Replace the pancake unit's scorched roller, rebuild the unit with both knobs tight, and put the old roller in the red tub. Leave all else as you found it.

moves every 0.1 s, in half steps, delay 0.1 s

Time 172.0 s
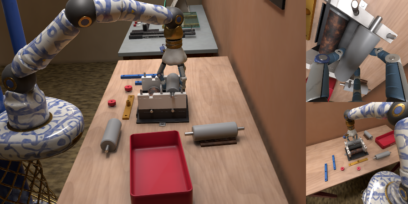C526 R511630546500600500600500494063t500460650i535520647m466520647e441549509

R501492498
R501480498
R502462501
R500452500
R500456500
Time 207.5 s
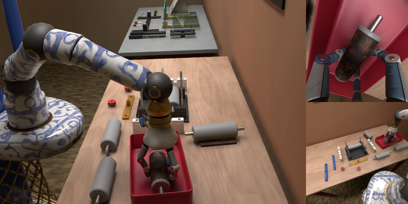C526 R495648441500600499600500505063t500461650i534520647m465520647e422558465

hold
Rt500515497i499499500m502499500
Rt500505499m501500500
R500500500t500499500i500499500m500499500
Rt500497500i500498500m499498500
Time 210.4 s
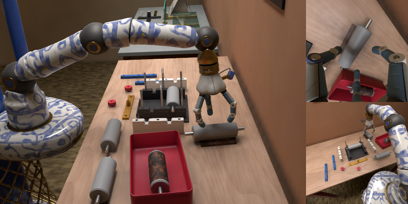C526 R538634486509599490509490401083t500450647i543525647m457525647e451568500

R500502500
hold
hold
hold
R501510498
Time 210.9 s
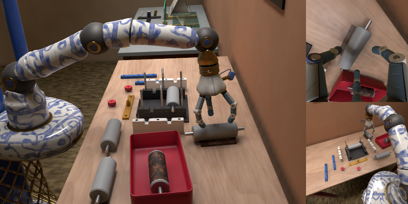C526 R538635486510599490509489401083t500450647i543525647m457525647e451568500

R502522497
R502540497
R502554497
R501548498
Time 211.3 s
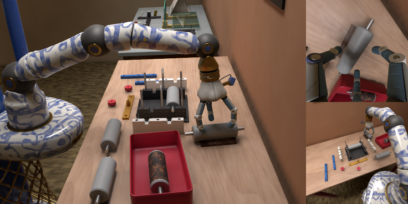C526 R539642486510599490509489401083t500450647i543525647m457525647e452571500

R500532500
R500514500
hold
R500500500
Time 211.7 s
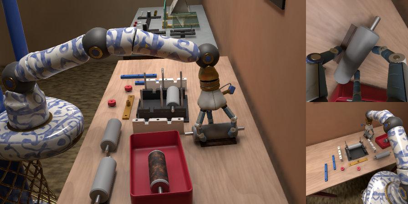C526 R539647486510599490509489401083t500450647i543525647m457525647e453572499

hold
Rt500512500i491495500m509495500
Rt500517501i490494500m510494500
Rt500517500m509495500
Rt500517500i493495500m507496500
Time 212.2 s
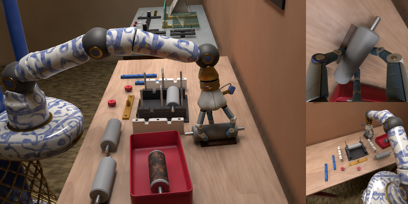C526 R539647486510599490509489401067t500461648i537523647m463522647e453572499

Rt500519498i489492499m510493499
Ri488488498m512489498
Ri487485497m512485497
Ri489483496m511482496
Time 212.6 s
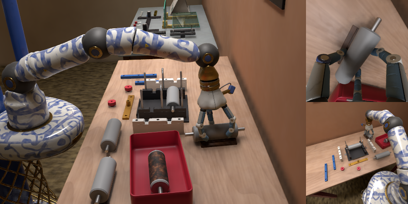C526 R539646486510599490509489401065t500463650i536523648m465524647e453572499

Ri490481496m510480496
hold
hold
hold
